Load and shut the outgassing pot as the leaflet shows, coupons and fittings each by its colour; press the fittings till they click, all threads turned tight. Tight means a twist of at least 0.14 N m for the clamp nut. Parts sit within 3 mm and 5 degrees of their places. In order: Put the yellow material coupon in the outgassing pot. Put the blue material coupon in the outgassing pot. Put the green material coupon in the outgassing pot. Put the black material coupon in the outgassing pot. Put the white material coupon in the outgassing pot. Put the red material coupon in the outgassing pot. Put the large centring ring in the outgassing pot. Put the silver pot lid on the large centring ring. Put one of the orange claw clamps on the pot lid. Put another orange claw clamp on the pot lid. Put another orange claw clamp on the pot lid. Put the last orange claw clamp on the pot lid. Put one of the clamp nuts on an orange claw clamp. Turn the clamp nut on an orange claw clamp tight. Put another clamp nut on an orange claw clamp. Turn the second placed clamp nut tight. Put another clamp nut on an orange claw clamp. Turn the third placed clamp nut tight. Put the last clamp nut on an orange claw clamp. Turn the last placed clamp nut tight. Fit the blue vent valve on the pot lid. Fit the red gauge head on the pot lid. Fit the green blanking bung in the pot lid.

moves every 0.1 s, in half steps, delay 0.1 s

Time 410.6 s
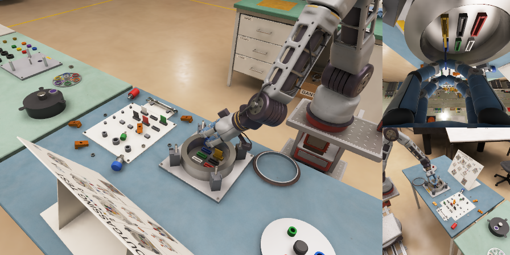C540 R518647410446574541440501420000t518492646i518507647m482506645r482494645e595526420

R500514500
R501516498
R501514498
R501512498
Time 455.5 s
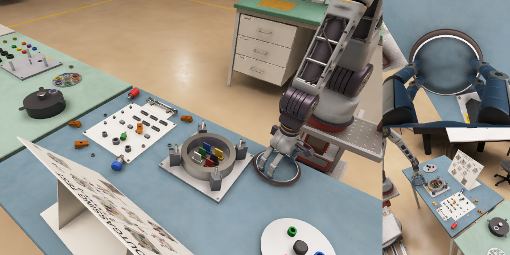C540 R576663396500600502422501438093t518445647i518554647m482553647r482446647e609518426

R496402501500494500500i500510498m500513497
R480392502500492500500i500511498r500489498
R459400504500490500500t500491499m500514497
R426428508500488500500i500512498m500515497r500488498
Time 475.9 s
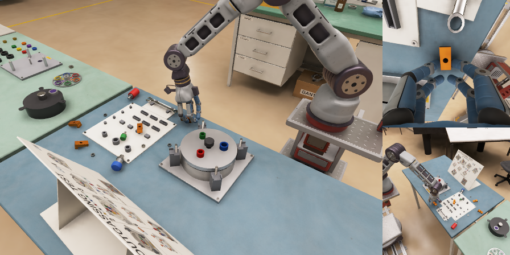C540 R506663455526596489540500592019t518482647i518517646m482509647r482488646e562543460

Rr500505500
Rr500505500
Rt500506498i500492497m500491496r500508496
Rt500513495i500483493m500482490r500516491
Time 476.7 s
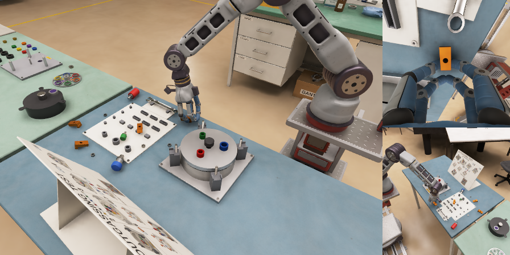C540 R506663455526596489540500592014t518484646i518515645m482504646r482494646e562543460

hold
R501474498
R501448496500492500500
R507432492501460504500
R514430483503426509500
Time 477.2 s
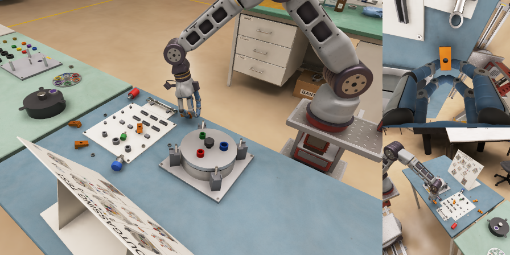C540 R506656455526596490534500594014t518485646i518515645m482504646r482494646e565540459

R518436476502404513500
R519452474498392514500
R517464472494390513500
R514472469492390512500
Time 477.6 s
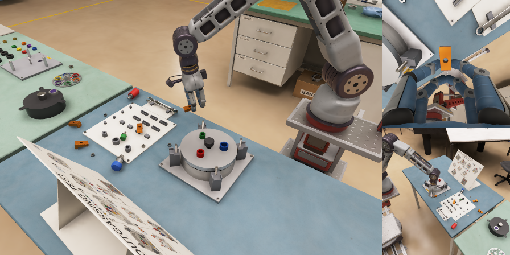C540 R510644450517598506462501593014t518485646i518515645m482504646r482494646e576531453

R511478466491390510500
R510480461489390509500
R511480453487394506500
R510482449486402504500
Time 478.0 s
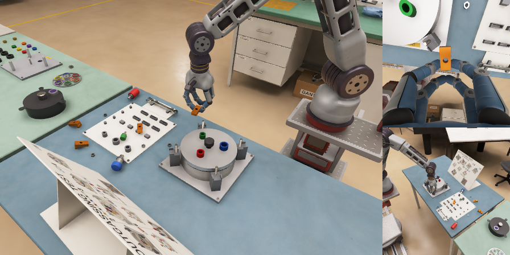C540 R512639442504600507406501535014t518485646i518515645m482504646r482494646e586524449

R509500459489426501500
R505516472494454500500
R503518484496478499500
R501506496498492499500
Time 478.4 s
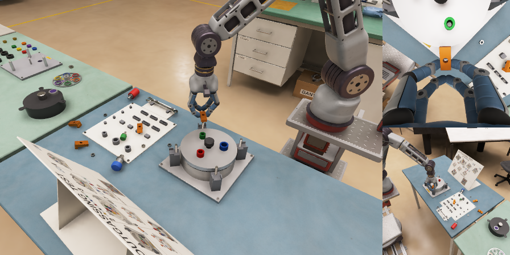C540 R514640434501600501401501487014t518485646i518515645m482504646r482494646e589522447

hold
hold
R500508500498502499500
R500514500
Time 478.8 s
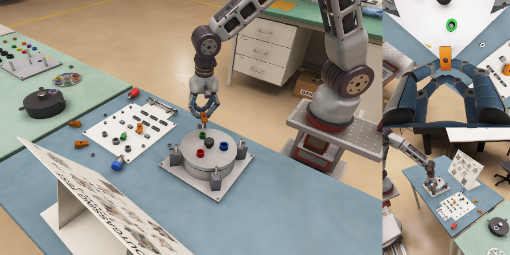C540 R514640434501600501401501486014t518485646i518515645m482504646r482494646e589522447

R500516500498502499500
R501514498
R500516500
R500518500
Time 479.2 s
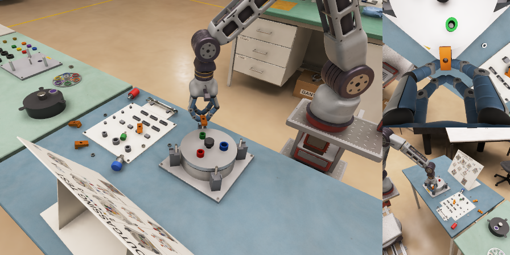C540 R514643434502600500401502487014t518485646i518515645m482504646r482494646e587523447

R500518500
R500518500
R500514500
R500510500
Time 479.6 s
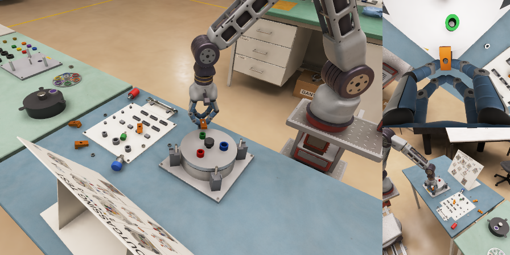C540 R514647434502600500401502487014t518485646i518515645m482504646r482494646e585525447

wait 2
Rt500512495i500483493m500482490r500517491
Rt500504498i500494498m500494497r500506497
Rt500499500i500500501m500501500r500499500
Ri500501500
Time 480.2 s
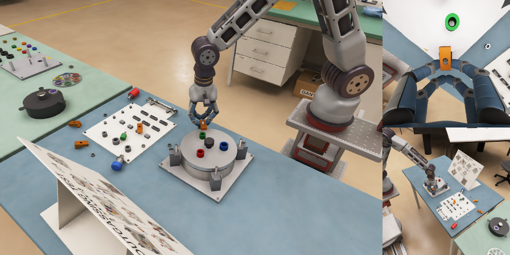C540 R514648434501600499401501487015t518484646i518515645m482504646r482493646e584525447

hold
Rt500500499i500502500m500500499r500500499
R500502500t500498500i500503500m500502500r500498500
Rt500493500i500507500m500508500r500492500
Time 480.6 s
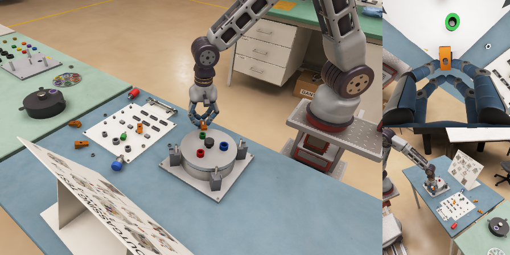C540 R514648434502600499401501487019t518482646i518517646m482506646r482492646e584525447

Rm500511500r500489500
Rt500497500m500512500r500490500
Ri500501501
Rt500502501i500499501r500497501
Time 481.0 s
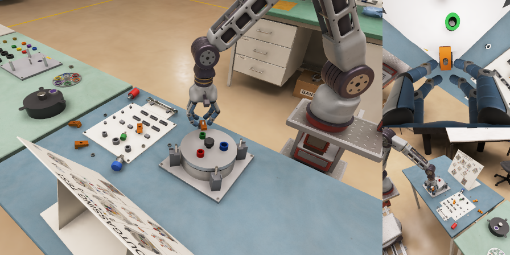C540 R514648434502600500401501487031t518476646i518523646m482516646r482482646e584525447

Rt500503500i500498500m500503500
Ri500498500
hold
R500496500
R500476500
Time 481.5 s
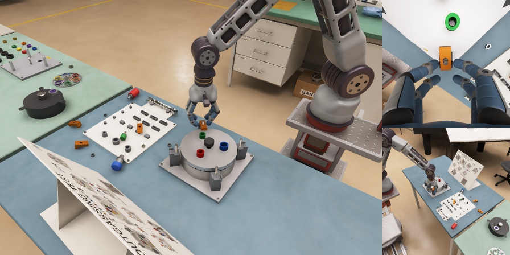C540 R514648434502600500401501487026t518479646i518521646m482521646r482479647e584525447

R493458502t500498500i500502500m500502500r500498500
R464458507504500499500
R430474515508498501500
R403496520512498502500
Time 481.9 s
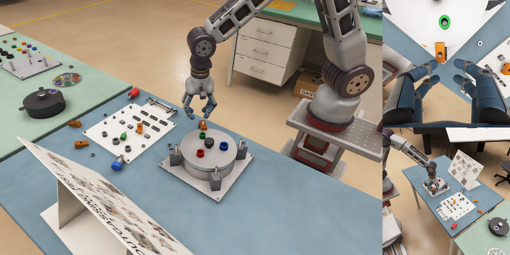C540 R506640435502600503401502486030t518477646i518523647m482523646r482478647e583526447

R392512524514500502500
R388524523516500503500
R387522525518498504500
R388522523520498504500
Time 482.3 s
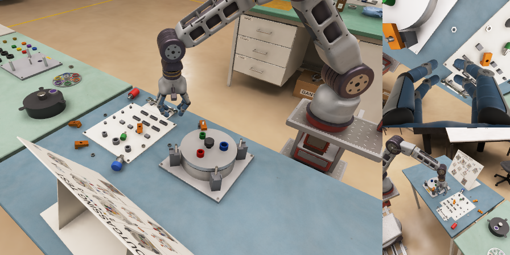C540 R485643440500599512401502486030t518477646i518523647m482523646r482477647e570536446

R388524523517498505500
R394526523515498505500
R405530520511500504500
R437538513508500502500
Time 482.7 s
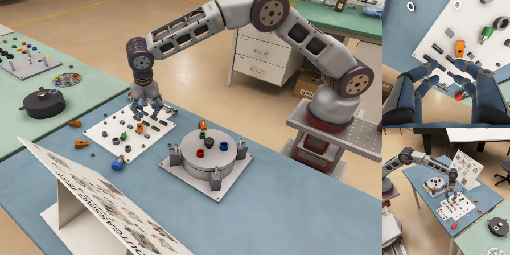C540 R461648445498597524401502485030t518477646i518523647m482523646r482477647e553556444

R468542507506500502500
R487526502503498503500
R496510499
R500500500
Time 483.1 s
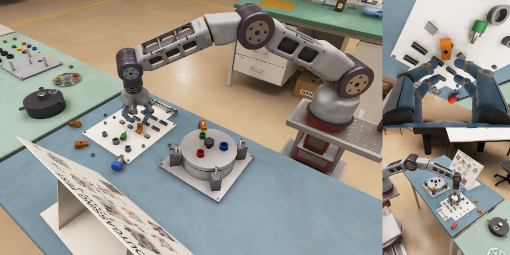C540 R455655447497596527401501485030t518477646i518523647m482523646r482477647e546569443

hold
R500502500
R500510500
R500518500
R500522500
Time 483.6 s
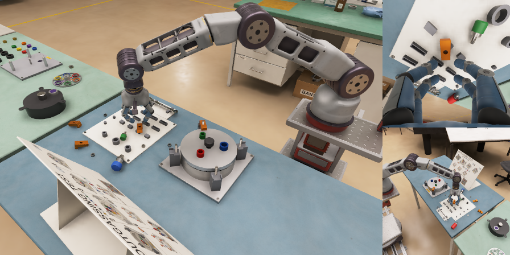C540 R455656447496596527401501484030t518477646i518523647m482523646r482477647e546568443

R500520500
R500516500
R502510501
R502506501
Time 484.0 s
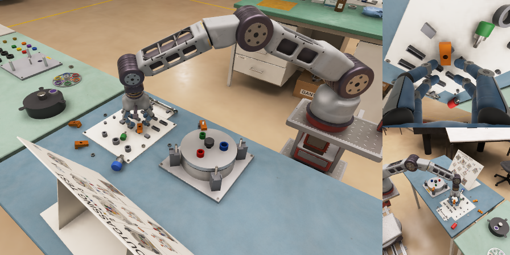C540 R455660447497596527401501484030t518477646i518523647m482523646r482477647e545570443

R500502500
hold
Rt500503500i500497500m500497500r500504500
Rt500504500i500495500m500496500r500506500
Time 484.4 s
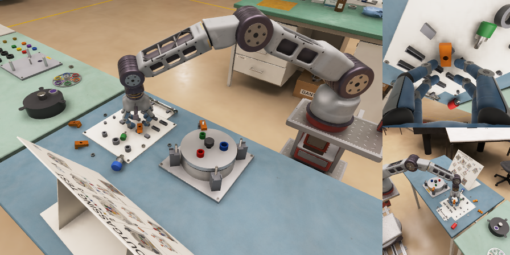C540 R455661447497596527401501484030t518477646i518523647m482523646r482477647e545570443

Rt500504500m500496500
Rt500504500i500495500m500496500r500506500
Rt500504500i500495500m500496500r500506500
Rt500504500i500495500m500496500r500506500
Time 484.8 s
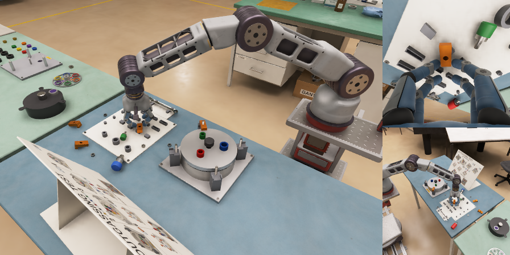C540 R455661447497596527401501484019t518482646i518518647m482518646r482484647e545570443

Rt500499500i500499500m500496500r500506500
Rt500499500m500496500r500506500
Rm500496501r500506500
Rm500496500r500506499
